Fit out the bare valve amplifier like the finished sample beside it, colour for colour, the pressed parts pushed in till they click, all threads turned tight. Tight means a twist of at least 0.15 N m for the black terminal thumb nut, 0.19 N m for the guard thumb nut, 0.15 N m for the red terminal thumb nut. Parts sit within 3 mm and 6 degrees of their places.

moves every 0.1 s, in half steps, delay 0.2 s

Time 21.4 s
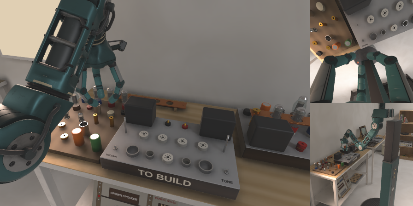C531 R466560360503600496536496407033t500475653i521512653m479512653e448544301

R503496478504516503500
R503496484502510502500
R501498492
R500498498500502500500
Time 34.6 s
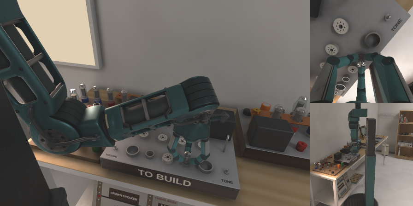C531 R525598345500600500476500403021t500481652i516510652m484509652e456555325

Rt500498500m499501500
R500494500i501501501m498501501
R500486500t500498501
R500468500
R500448500
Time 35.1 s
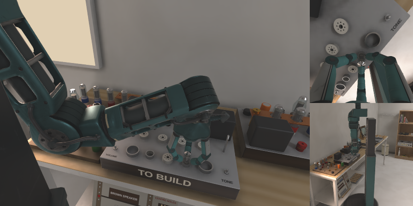C531 R525598345500600500476500403026t500478652i519511652m482511652e456555325

R491440505500498500500t500498500i502501500m498501500
R477444515500494500500
R455456529500490500500
R432470544500486502500
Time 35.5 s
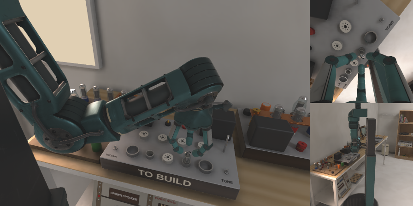C531 R524588345501600500476500403029t500477653i520511653m480511652e458555325

R417482554500482502500
R410490559500480500500
R410496559500480500500
R410498559500482502500
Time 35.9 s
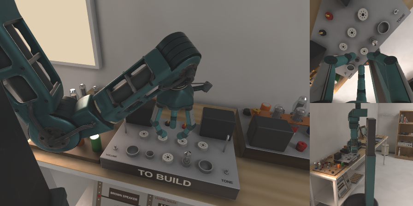C531 R511581354501600500486500401032t500475652i521512653m479512652e452556327

R409498561502480502500
R410498559502480502500
R410500559502480502500
R408502558500480500500
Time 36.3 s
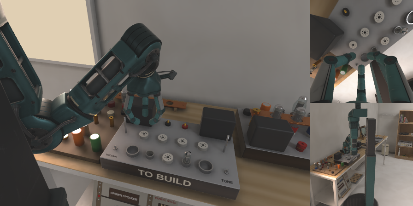C531 R492580367501600499501499400033t500475652i521512653m479512652e441558327

R408506558502480500500
R410510559502478502500
R410514559502478502500
R412516559502480502500
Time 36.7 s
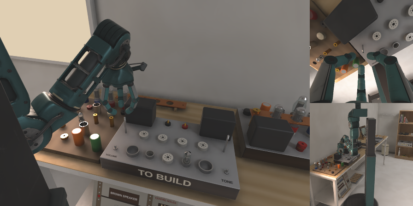C531 R472580380501600499516499401033t500475652i521512653m479512652e434559325

R412520559502480502500
R410522559500478500500
R412524557500478500500
R414526557502480502500
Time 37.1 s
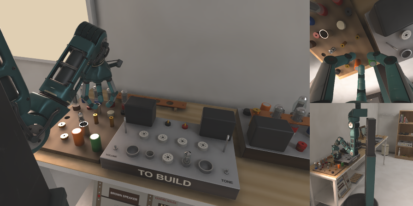C531 R453584393500600500531500405033t500475652i521512653m479512652e433559325

R421528550502482502500
R434530544502484502500
R450534535502488502500
R466536523502492500500
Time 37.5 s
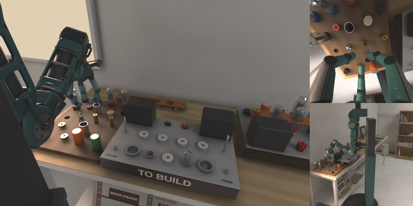C531 R434589405501600499546499411033t500475652i521512653m479512652e433558330

R480530513
R491522507
R498512502
R500506500
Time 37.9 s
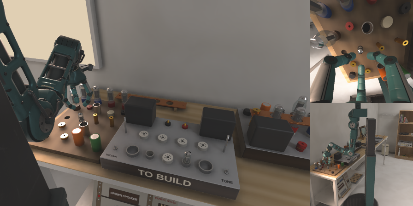C531 R426596410501600500551499414033t500475652i521512653m479512652e433558332

hold
hold
hold
R500508500
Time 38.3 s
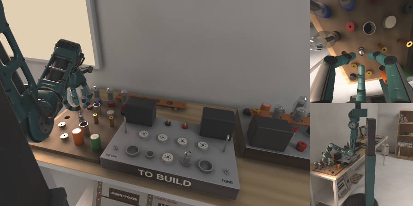C531 R426598410501600500551500414033t500475652i521512653m479512652e433558332

R500518498
R500534498
R500544500
R500546502
R500540500t500503500i497498500m502499500
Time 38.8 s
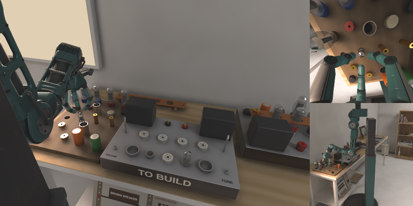C531 R426602410501600500551500414033t500475652i521512653m479512652e433558331

R500528500t500505500i495497500m504498500
R500516500t500505500
R500506500t500505500i495497500m504497500
Rt500505500i495497500m504497500
